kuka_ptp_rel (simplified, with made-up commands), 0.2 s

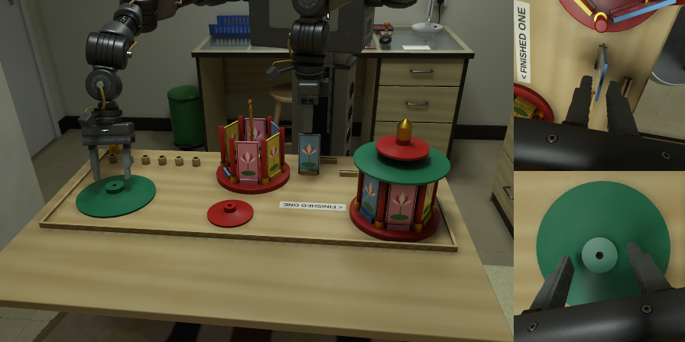R joints 88 18 -109 44 -55 11 -83, 754 -258 63, 32 14 -94, 42 -91 0, 62. L joints 112 17 -120 107 -62 13 104, 499 142 143, 1 0 -100, -96 -27 -1, 18. Torso joints 696. Base. Camera 1472 455 595, -79 -37 -49, -40 91 -4

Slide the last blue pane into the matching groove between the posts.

R: PTP_REL {A1 0.07, A2 0.19, A3 0.11, A4 0.46, A5 -0.04, A6 -0.26, A7 0.16}
L: PTP_REL {A1 -0.25, A2 0.31, A3 -0.04, A4 0.55, A5 0.05, A6 -0.57, A7 0.19}
